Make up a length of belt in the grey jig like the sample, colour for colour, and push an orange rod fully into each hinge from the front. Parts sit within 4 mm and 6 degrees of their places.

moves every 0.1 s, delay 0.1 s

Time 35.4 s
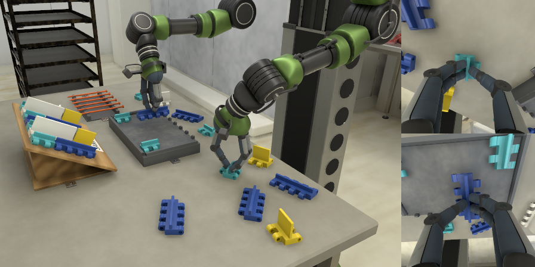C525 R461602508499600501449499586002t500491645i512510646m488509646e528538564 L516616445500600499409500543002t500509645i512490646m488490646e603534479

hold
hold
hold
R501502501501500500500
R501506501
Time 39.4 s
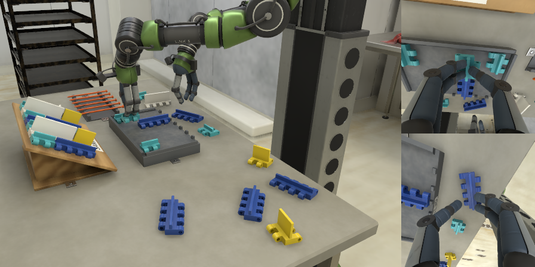C525 R486605536500600500560500580022t500480645i512519646m488519646e572522582 L445601498501600499451501587002t500509645i512490646m488490646e537528471

R502506501
R501503500
hold
hold
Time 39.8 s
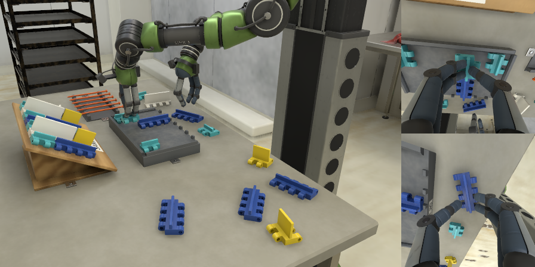C525 R487608537500600500562500579022t500480645i512519646m488519646e573522581 L444602499500600500451500587002t500509645i512490646m488490646e537528471

hold
R501500500
hold
hold
L502500499
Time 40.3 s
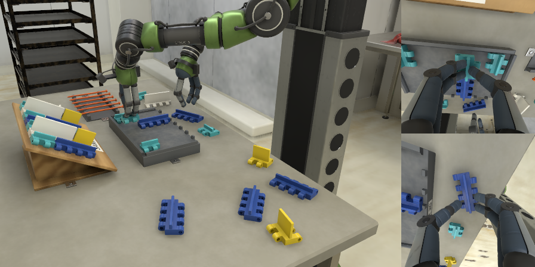C525 R487608537500600500562500579022t500480645i512519646m488519646e573522581 L444602499500600500451500587002t500509645i512490646m488490646e537528471

hold
hold
hold
R502508499500500499500 L500502500499500500500
R503518499t500503500i500496500m500497500 L499505500
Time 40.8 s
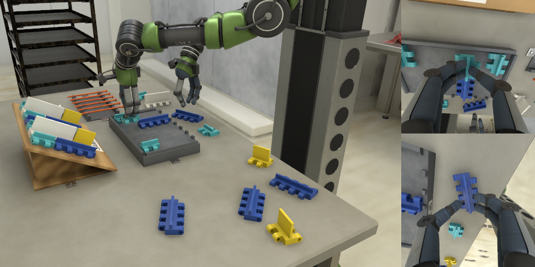C525 R487608537500600500562500579022t500480645i512519646m488519646e573522581 L445602498500600500451500587002t500509645i512490646m488490646e537529471

R503524499t500504500m500496500 L499508500498501501500
R503524500i500496500 L500509500
R501517500t500504500i500495500m500496500 L501508500
R501509500t500504500m500496500 L502506500500500500500
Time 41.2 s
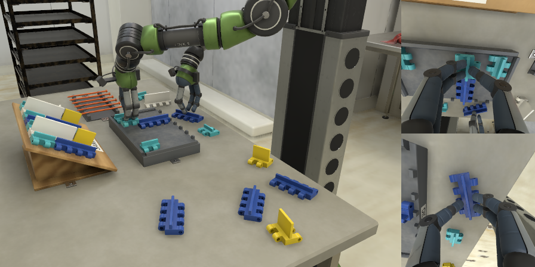C525 R487616537501600500562500579014t500484645i512515646m488515646e570524580 L444605498500600498451501587002t500509645i512490646m488490646e536528472

Rt500504500i500495500m500496500 L502507500
Rt500504500i500496500m500496500 L502507499
Ri500496500m500496500 L501507499
Rt500504500i500501500m500496500 L501506500
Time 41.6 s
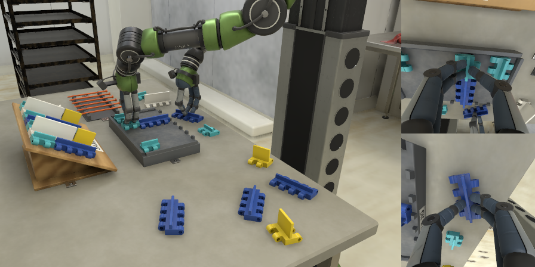C525 R487616536500600500562500579006t500488645i512511646m488511646e570524580 L444607498500600498451501587002t500509645i512490646m488490646e535527472

Rt500499500m500496500
Rt500501500i500499500m500499500
Rt500503499i500496499m500497499
Rt500507497i500494498m500495498 Li500506497
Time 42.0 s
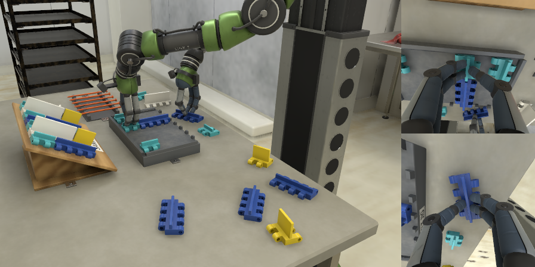C525 R487616536500600500562500579005t500488645i512511646m488510647e570524580 L444609498500600498451501587002t500509645i512489646m488490646e534527472

Rt500508497i500494498m500494498
Rm500494497
Lt500497499i500503499m500503499
Lt500500501i500500501m500501500
Lt500502500i500498500m500498500
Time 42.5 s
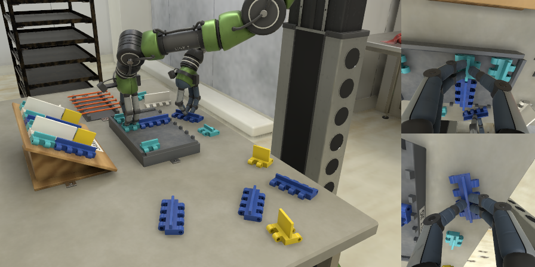C525 R487616536500600500562500579002t500490645i512508646m488509646e570524580 L444609498500600498451501587002t500509645i512490646m488489646e534527472

L501499500t500503500i500497500m500497500
Lt500504499i500497499m500496499
Li500498500m500498500
Lt500503500
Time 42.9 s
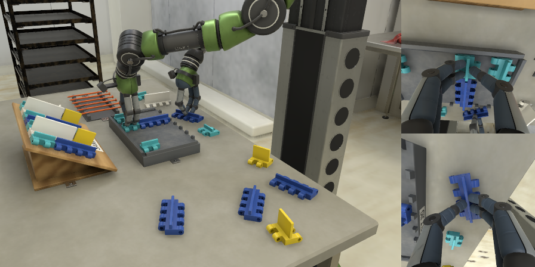C525 R487616536500600500562500579002t500490645i512508646m488509646e570524580 L444609498500600498451501587009t500512645i512486646m488486646e534527472

Lt500503501
L501498500t500503501i500499500m500499500
L501497500
L501494500t500503500i500497500m500498500
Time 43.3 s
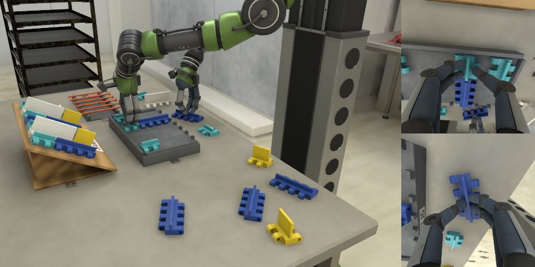C525 R487616536500600500562500579002t500490645i512508646m488509646e570524580 L444608498500600498451501587013t500516645i512485646m488485646e534527472

L501490500
R502495500 L503486496500499500500t500504500i500496500m500496500
R502484500 L506482489500497500500
R495470497501498500500 L512483473500493500500
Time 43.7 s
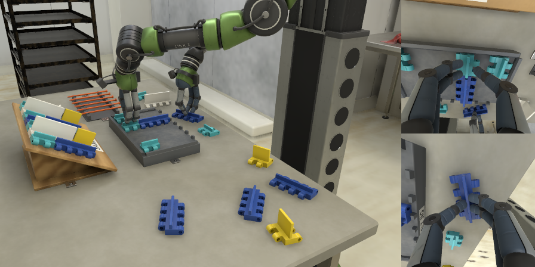C525 R487616536501600500562500579002t500490645i512508646m488509646e570524580 L444605498500600498451501587020t500519645i512482646m488483646e535528472

R485457492501493500500 L519486455500488500500
R472456486500484500500 L526492439500483500500
R460464480500474500500 L529496429500478500500
R453477477500466500500 L530499425500475500500
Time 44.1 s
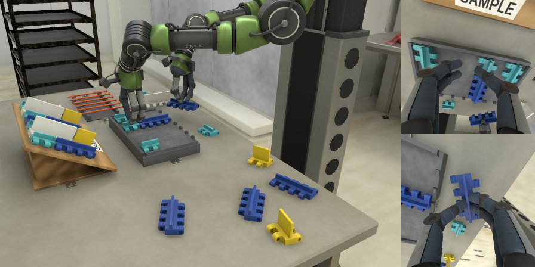C525 R482603534501600500553499585002t500490645i512509646m488509646e570525579 L450601483500600499439501579022t500520645i512481646m488481646e544532467

R449488475500462500500 L530500424500472500500
R449495476500460500500 L530500425500471500500
R450498477499460500500 L531500425500470500500
R451499479499460500500 L531499425500470500500
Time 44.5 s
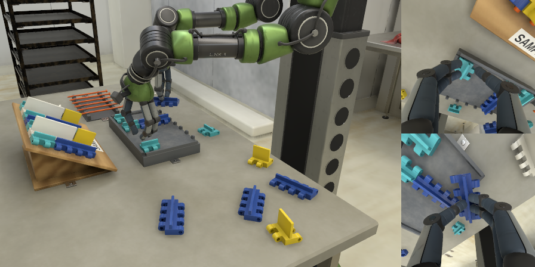C525 R465600526500600501513499599002t500490645i512509646m488509646e552534570 L459601458500600500418500557023t500520645i512481646m488481646e557536462

R450499481499460500500i500495498m500494498 L532499425500470500500
R462499489499462500500 L531499425500471500500
R483499504500466500500 L531500425499473500500
R502501513500474500500 L530500425499475500500
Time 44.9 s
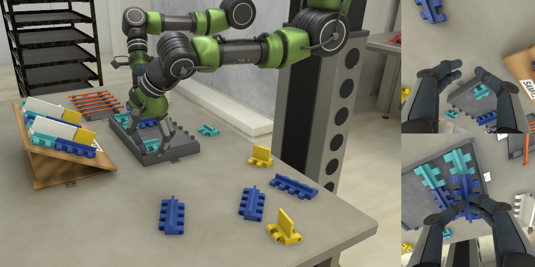C525 R449600521500600500465500594002t500490645i512508646m488509646e526538562 L470601430500600501403500522023t500520645i512481646m488481646e567538460

R510504515500483500500 L532502425499477500500
R510506511 L530506431499482500500
R506506505 L525511441499489500500
R503504502500499500500 L517514457
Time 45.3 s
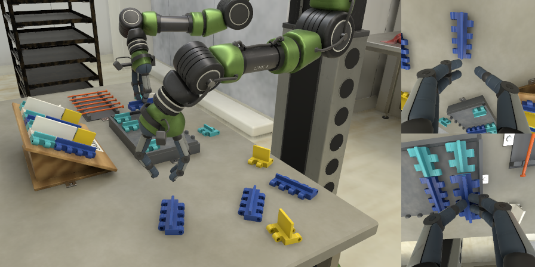C525 R452601525500600500451500587002t500490645i512508646m488509646e526538562 L479602409500600501400500502023t500520645i512481646m488481646e568538458

L510514474
L505512488
L502508497
hold
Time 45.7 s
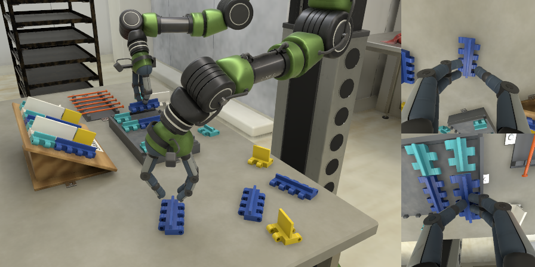C525 R452602525500600500451500587002t500490645i512508646m488509646e527538562 L482607400500600500400500499023t500520645i512481646m488481646e566537455

L501501501
hold
hold
R500500500
hold
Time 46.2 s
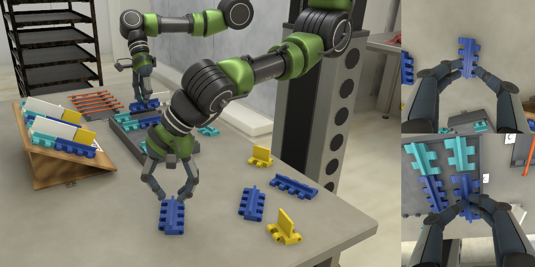C525 R452602525500600500451500587002t500490645i512508646m488509646e527538562 L482608400500600500400500499023t500520645i512481646m488481646e566537455

hold
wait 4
L500500501
hold
hold
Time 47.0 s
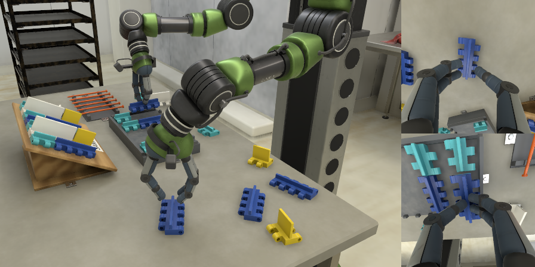C525 R452602525500600500451500587002t500490645i512508646m488509646e527538562 L482608400500600500400500499023t500520645i512481646m488481646e566537455

L501499501
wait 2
R501503500500502500500 L502509500500499500500
R501506500501503501500 L502518499t500496500i500503500m500503500
R501509500501503501500 L502524499t500495500i500504500m500504500
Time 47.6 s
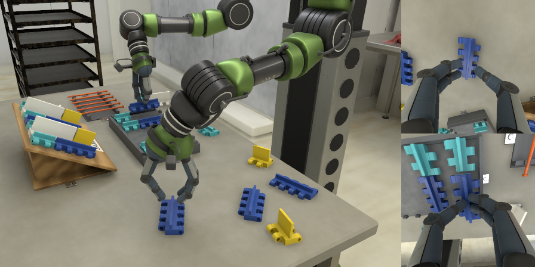C525 R452602525500600500452500588002t500490645i512508646m488509646e527538562 L482609400500600500400500499022t500520645i512481646m488481646e566537455

R501509500 L501524499t500495500i500504500m500504500
R501508500 L501517500t500495500i500504500m500504500
R500507500 Lt500495500i500504500m500504500
R500507500 Lt500495500i500504500m500504500
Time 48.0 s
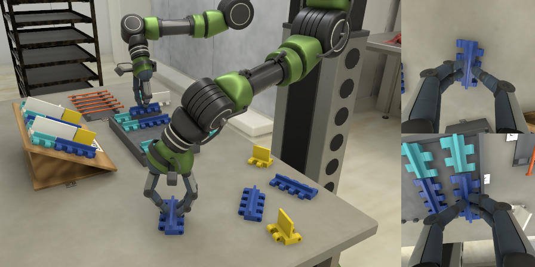C525 R452605524499600501454499589002t500490645i512508646m488509646e527538562 L482616400500600500400500498011t500514645i512486646m488485646e564537453

R500508500 Lt500495500i500504500m500504500
R501507500 Lt500495500i500504500m500504500
R501505500 Lt500495500i500505500m500504500
R501503500 Lt500498499i500501499m500501499
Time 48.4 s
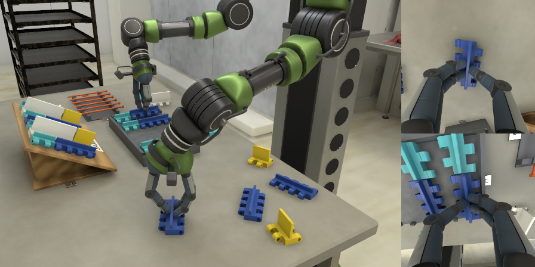C525 R452608524499600501454499589002t500490645i512508646m488509646e527538562 L482616400500600500400500499004t500509646i512489647m488489647e564537453

Rt500505498i500494497 Lt500496497i500504498m500504498
Lt500493496i500506497m500506497
Lt500492496
hold
Lt500493497
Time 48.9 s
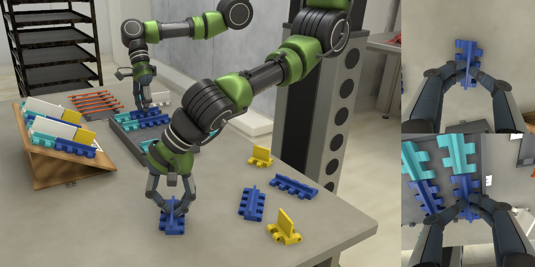C525 R452609524499600501454499589002t500490645i512508645m488509646e526538562 L482616400500600500400500498002t500509645i512490646m488490646e564537453

Rt500503499i500497499m500497499
Rt500501500i500500501m500500501
R501499501t500498500i500502500m500502500
Rt500497500i500503500m500503500
Rt500497499i500503499m500503499
Rt500498500
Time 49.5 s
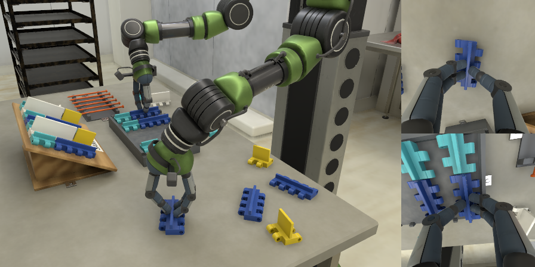C525 R452609524499600501454499589007t500487645i512511646m488511646e527538562 L482616400500600500400500498002t500509645i512490646m488490646e564537453

Rt500498500i500503500m500503500
Rt500498501
R501499500t500498501i500503501m500502501 L502493502
R501497500 L502480503
R501494500t500497500i500503500m500503500 L499465513500502500500
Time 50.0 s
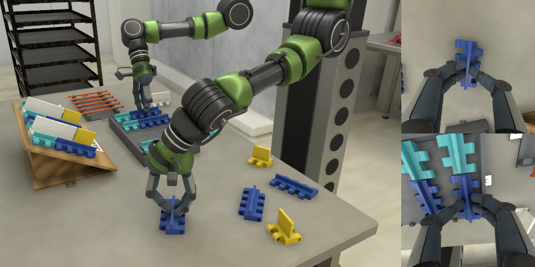C525 R452608524499600501454499589013t500484645i512514646m488515646e527538562 L482616400500600500400500498002t500509645i512490646m488490646e564537453

R501490500i500502500m500502500 L497454530500506500500
R496486501500503500500t500494500i500506500m500506500 L494456551500513500500
R488482501500507500500 L492468569500520500500
R474483501500515500500t500497500 L491482579500526500500
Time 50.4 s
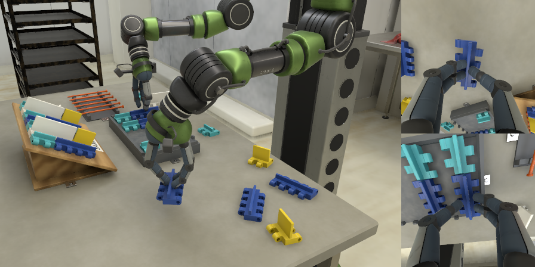C525 R451605524499600501455499589021t500480645i512518646m488519647e527538562 L481602410500600500400500507002t500509645i512490646m488490646e568538458

R458487501500526500500 L490492584500531500500
R446492500499535500500 L489497585501534500500
R442496500499541500500 L489499585501535500500
R444498500499543500500 L489500586501535500500
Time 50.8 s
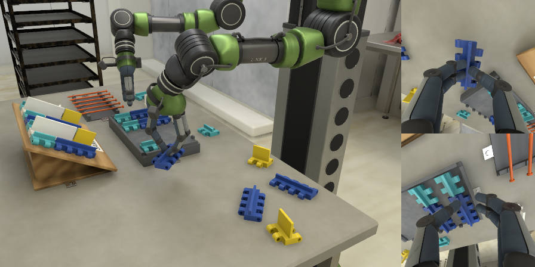C525 R438601525500600501483499598026t500478645i512521646m488521647e520538560 L477599438500600499408500540002t500509645i512490646m488490646e573538463

R446498501500544500500 L490500586501535500500
R448498501500544501500 L490500587501534500500
R449498500500544501500 L490500586501532500500
R448499500500544501500 L490501581501527500500
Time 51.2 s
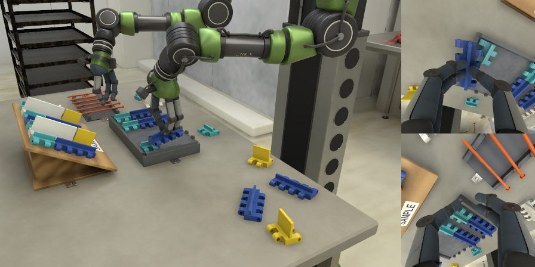C525 R419601525501600501532499595026t500478645i512521646m488521647e510537558 L474599466500600499431501572002t500509645i512490646m488490646e572538464

R447499499500544501500 L491502572501521500500
R444500499500544502500 L493503556502514500500
R440500499500544502500 L496504537502508500500
R440501500500539502500 L498505520
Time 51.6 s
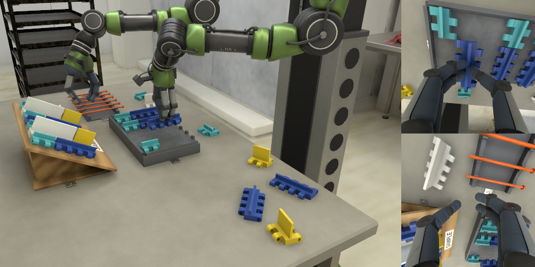C525 R401601525501600500574499567026t500478645i512521646m488521647e499535556 L471600488500600499449501586002t500509645i512490646m488490646e566538466

R443502499500530501500 L500505508
R456505499500519501500
R472507499
R487507500501504501500 L501500500
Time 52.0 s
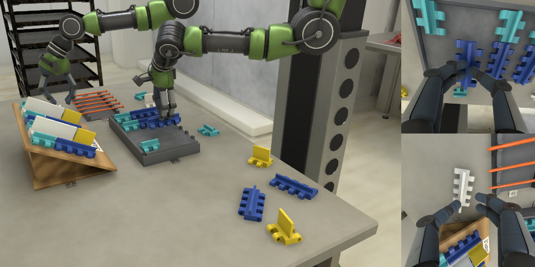C525 R383603525501600499592499540026t500478645i512521646m488521647e483529552 L470602491500600500451500587002t500509645i512490646m488490646e565537467

R496505501
hold
R502501500
hold
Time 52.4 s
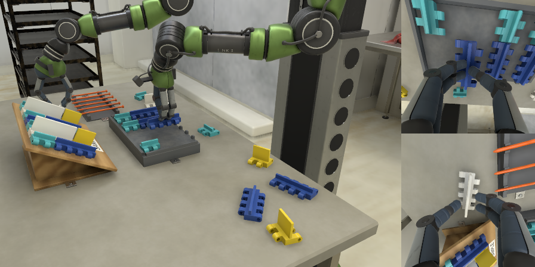C525 R381605525500600500593500538026t500478645i512521646m488521647e479526551 L471602492500600500451500587002t500509645i512490646m488490646e565537467

hold
hold
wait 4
R502498499 L502499499
hold
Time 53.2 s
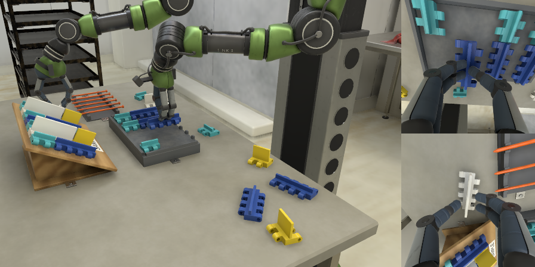C525 R381605525500600500593500538026t500478645i512521646m488521647e479526551 L470602491500600500451500587002t500509645i512490646m488490646e565537467

hold
hold
R502507499 L501503500499500500500
R503515498t500504500i500497500m500496500 L501506500
R503520498t500505500i500496500m500495500 L500509500
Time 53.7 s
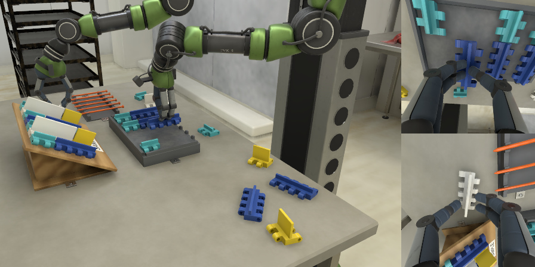C525 R381606525500600500593500538026t500478645i512521646m488521647e478526550 L471602491500600500451500587002t500509645i512490646m488490646e565537467

R502519499m500495500 L501510500
R501513499t500505500i500496500m500495500 L501510500
R501506500499500500500t500505500i500496500m500495500 L502510500500500501500
R502501500t500505500i500496500m500495500 L501509500
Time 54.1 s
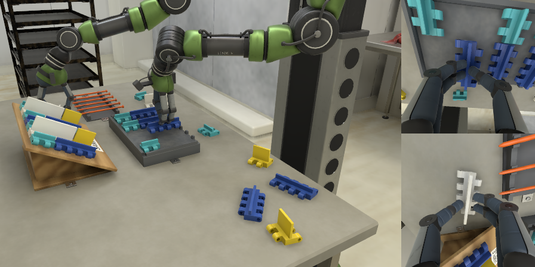C525 R381612524500600500593500538016t500483645i512517646m488516647e477525550 L470605491501600499451501587002t500509645i512490646m488490646e564537467

Rt500505500i500496500m500495500 L501507500
Rt500505500i500496500m500495500 L501505499t500494498i500506498m500506498
Rt500505500i500496500m500495500 L501504499
Rt500499500i500501500m500494500
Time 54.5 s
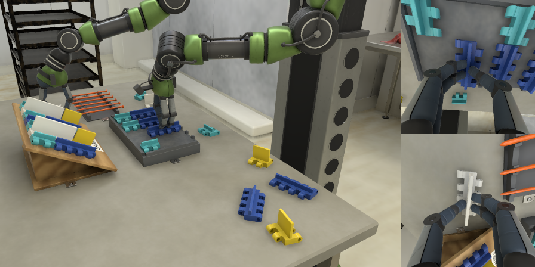C525 R381612524500600499593500538005t500489646i512513646m488510647e476525550 L470608491500600499451500587002t500509645i512490646m488490646e564537467

Rt500502499i500499499m500498499
Rt500506497i500496498m500497498
Rt500510496i500494498m500495497
Ri500494498
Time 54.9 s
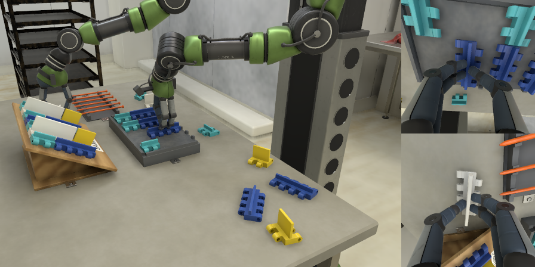C525 R382612524500600499593500538003t500490646i512512646m488508647e476525550 L470609491500600499451500587002t500509645i512490646m488490646e564537467

Ri500494498m500494497
R502492500m500493497 Lt500497499i500503499m500503499
R503479499 L502499500t500501500i500501500m500501500
R511466497500495500500 L502498500t500502500i500498500m500498500
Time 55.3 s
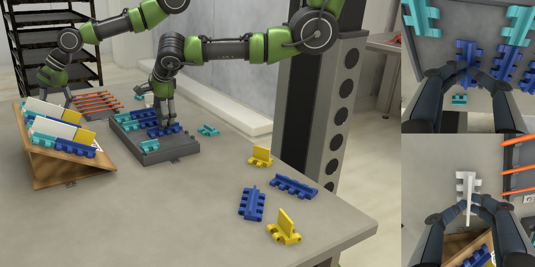C525 R382612524500600499593500538002t500491645i512512646m488508647e477525550 L470609491500600499451500587002t500509645i512490646m488490646e564537467

R526456494501487500500 L502497500t500503500i500497500m500497500
R539458492501476500500 L501494500t500500499i500499500m500499500
R548468490500466500500 L501489500t500501500i500498500m500498500
R550480489500460500500 L504485496500499500500t500508500i500493500m500493500
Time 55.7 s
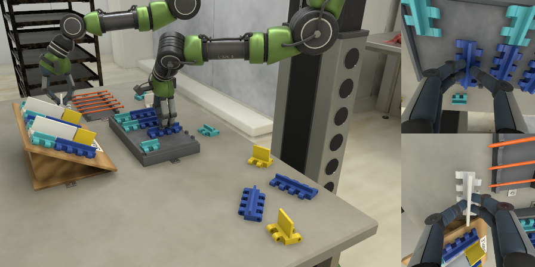C525 R387600523500600500588500548002t500491645i512512646m488508647e486530552 L470608491500600499451500587007t500511645i512488646m488488646e564537467

R548489489500456500500 L509482489500498500500t500509501i500494500m500494500
R546495489500455500500 L518483474500494500500i500495500
R545498490499455499500 L531487457500489500500m500498500
R545499490499455499500 L541492442500484500500
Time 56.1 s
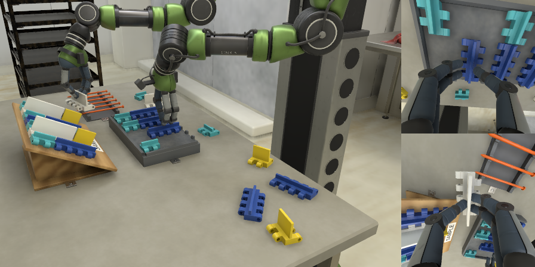C525 R403595520500600501556499583002t500491645i512512646m488508647e497534555 L472603488500600499449500586020t500519645i512482646m488482646e568538466

R545499490499455499500 L548496434500480500500
R545499490499455500500 L550498431500478500500
R546499490499455500500 L551499430500476500500
R547499489500455500500 L550500430499475500500
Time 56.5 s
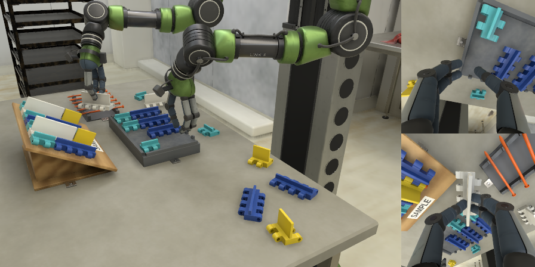C525 R418595516500600500509500600002t500491645i512512646m488508647e503536556 L486601468500600500432500574022t500520646i512481646m488481646e584538466

R550500489500455499500 L550500430499474499500
R551501489500458499500 L550500430499475499500
R551502489500463499500 L550500429499476499500
R543503491500473499500 L550501429499477500500
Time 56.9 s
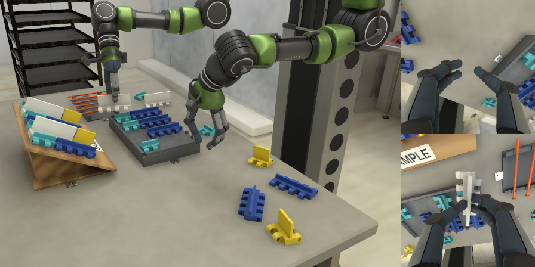C525 R435595512499600500454500589002t500491645i512512646m488508647e510537556 L504601442500600501413499549022t500520646i512481646m488481646e595536476

R531504494500484499500 L550503430499479500500
R518505497 L547506435499484500500
R508505499 L540511444499490499500
L529514458499495499500
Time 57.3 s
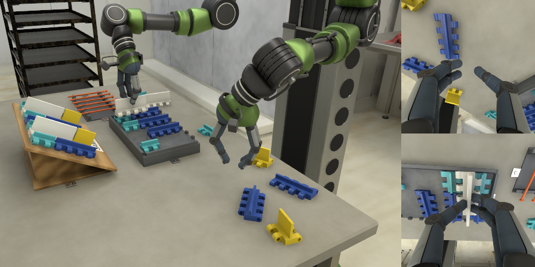C525 R445597510500600500438500579002t500491645i512512646m488508647e514538557 L518602422499600501405499530022t500520646i512481646m488481646e592536481

L518515475
R501500500 L509512488499499499500
L504508496
L502505499
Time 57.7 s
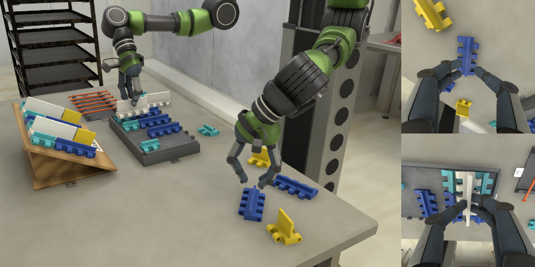C525 R445598510500600500438500578002t500491645i512512646m488508647e514538557 L525607411500600501403500525022t500520646i512481646m488481646e587537479

hold
hold
hold
hold
hold
